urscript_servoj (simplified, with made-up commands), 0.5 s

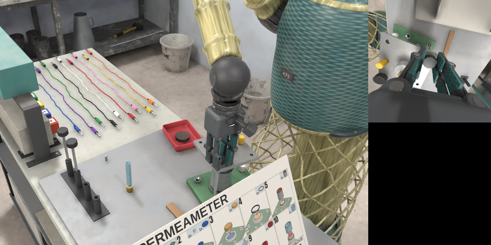R joints 131 0 56 102 -49 -56 164, 599 206 215, 0 0 -100, 100 4 0, 27. Torso joints 620. Base. Camera 1047 772 840, -41 -69 -59, -87 49 4
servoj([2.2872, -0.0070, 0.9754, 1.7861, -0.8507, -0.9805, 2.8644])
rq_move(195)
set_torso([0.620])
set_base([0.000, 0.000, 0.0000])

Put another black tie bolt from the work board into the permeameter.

servoj([2.3092, -0.0228, 0.9541, 1.7862, -0.8229, -0.9650, 2.9584])
rq_move(207)
set_base([0.000, 0.000, 0.0002])
